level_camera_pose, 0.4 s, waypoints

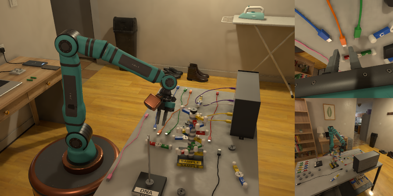R 52 836 1227, -20 90 -39, 89 0 -45, 24. Base. Camera 897, -1 49 87, 100 2 0
R513709557480590461589500455024 B500500500

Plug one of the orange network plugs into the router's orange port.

R512720555480590461589500454024
